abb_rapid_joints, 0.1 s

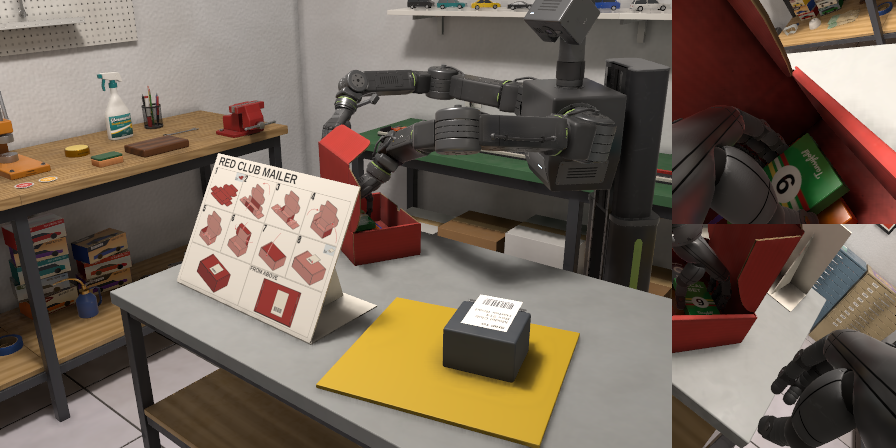R joints 97 48 -92 75 120 -61 -29, 608 -208 161, -7 14 -99, 62 78 7, 19, tips 13 23 105, 18 55 105, 3 55 105, -10 56 102, -23 58 92. L joints 101 18 -113 95 59 -69 106, 579 24 49, 3 -9 -100, -96 -28 0, 49, tips 12 -8 105, 18 -70 105, 4 -70 106, -11 -70 102, -23 -65 91. Torso joints 657. Base. Camera 613 1641 645, 1 -93 -36, -100 0 -4
T_ROB_R: MoveAbsJ [97.5,48.4,-92.4,75.1,119.7,-60.7,-28.6], vmax, fine, tool0;
T_ROB_R: g_MoveTo 19.3;
T_ROB_R: Set_thumb [13.0,23.3,104.6];
T_ROB_R: Set_index [17.8,55.5,105.1];
T_ROB_R: Set_middle [2.8,55.1,104.7];
T_ROB_R: Set_ring [-10.2,56.0,102.2];
T_ROB_R: Set_little [-22.7,58.0,91.8];
T_ROB_L: MoveAbsJ [100.5,18.4,-112.8,95.2,58.6,-69.4,105.8], vmax, fine, tool0;
T_ROB_L: g_MoveTo 48.7;
T_ROB_L: Set_thumb [12.4,-8.3,104.5];
T_ROB_L: Set_index [17.7,-69.5,105.5];
T_ROB_L: Set_middle [3.6,-69.6,105.6];
T_ROB_L: Set_ring [-10.9,-69.7,102.2];
T_ROB_L: Set_little [-22.8,-65.3,91.5];
Set_torso [656.9];
Set_base [0.0,0.0,0.0];

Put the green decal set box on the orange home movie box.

T_ROB_R: Set_thumb [13.5,23.7,104.1];
T_ROB_R: Set_index [18.4,55.7,105.1];
T_ROB_R: Set_middle [3.1,55.0,104.5];
T_ROB_R: Set_little [-22.6,58.7,91.1];
T_ROB_L: MoveAbsJ [100.5,18.7,-112.9,95.2,58.5,-69.2,105.7], vmax, fine, tool0;
T_ROB_L: g_MoveTo 33.9;
T_ROB_L: Set_thumb [13.3,-36.2,98.7];
T_ROB_L: Set_index [17.4,-54.9,103.6];
T_ROB_L: Set_middle [3.9,-59.7,103.7];
T_ROB_L: Set_ring [-10.0,-66.0,101.7];
T_ROB_L: Set_little [-22.8,-65.0,91.5];
